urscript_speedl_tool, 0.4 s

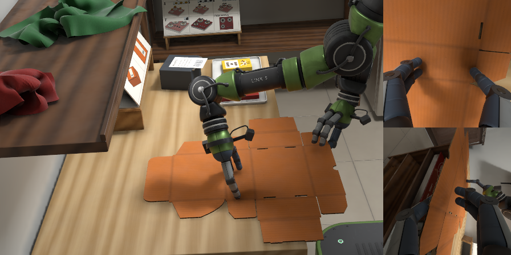R 276 896 1329, -60 41 -69, -27 -91 -31, 30, tips 0 -24 146, 12 23 147, -12 23 147. L 36 891 1195, 26 97 2, -2 3 -100, 92, tips 0 54 146, 12 -55 147, -12 -56 147. Base. Camera 912, -4 52 85, 100 8 0

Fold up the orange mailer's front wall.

speedl(in_tool([-0.040, 0.192, -0.050, 0.05, 0.00, -0.01]), a=5) # right
rq_move(195) # right
set_thumb([0.000, 0.000, -0.003]) # right
set_index([0.000, 0.000, 0.000]) # right
set_middle([0.000, 0.000, 0.000]) # right
speedl(in_tool([0.000, 0.000, 0.000, 0.00, 0.00, 0.00]), a=5) # left
rq_move(122) # left
set_thumb([0.000, -0.028, 0.000]) # left
set_index([0.000, 0.030, -0.001]) # left
set_middle([0.000, 0.031, -0.002]) # left
set_base([0.000, 0.000, 0.000])
